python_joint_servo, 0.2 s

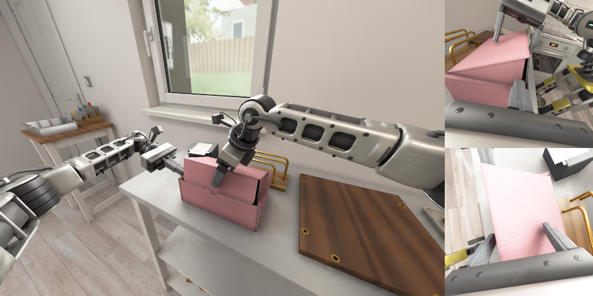R joints 99 -1 -85 74 -87 71 -9, 468 161 985, 17 41 -90, 98 -11 14, 94. L joints 58 63 -52 68 -34 97 -90, 451 302 959, -10 -95 -31, -99 11 0, 0. Torso joints 332. Base. Head 21 26. Camera 125 33 1237, 84 33 -44, 36 -93 0
right.servo_j([1.727, -0.021, -1.484, 1.290, -1.515, 1.238, -0.159])
right.gripper.move(0.094)
left.servo_j([1.014, 1.092, -0.909, 1.179, -0.598, 1.690, -1.563])
left.gripper.move(0.000)
torso.move(0.332)
base.move(0.000, 0.000, 0.000)
head.move(0.371, 0.451)

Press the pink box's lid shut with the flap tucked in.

right.servo_j([1.724, -0.008, -1.501, 1.337, -1.544, 1.217, -0.125])
right.gripper.move(0.106)
left.servo_j([1.044, 1.095, -0.906, 1.167, -0.623, 1.701, -1.555])
left.gripper.move(0.015)
head.move(0.369, 0.452)
